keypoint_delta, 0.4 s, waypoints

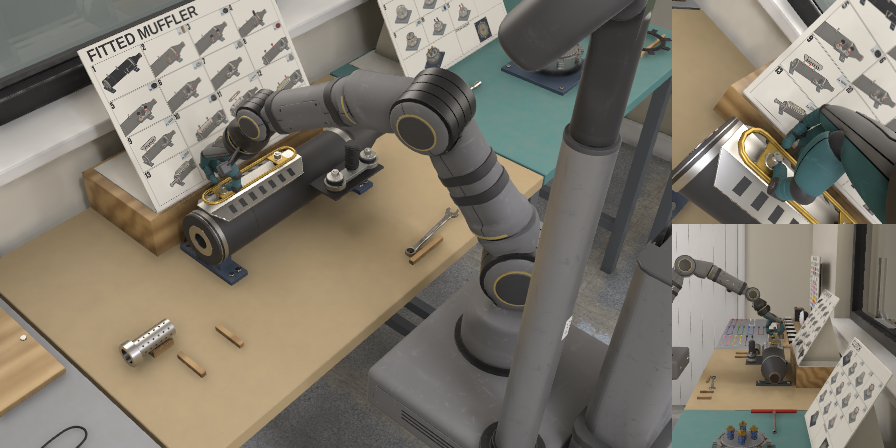R -196 868 1092, 0 100 0, -73 0 68, 10, tips 9 23 91, 15 54 92, 6 37 62. Base. Camera 1828, 0 66 75, 100 0 0

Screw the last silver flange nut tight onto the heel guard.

R504501492495500504502500497t507504498i500500500m500500500 B501500500
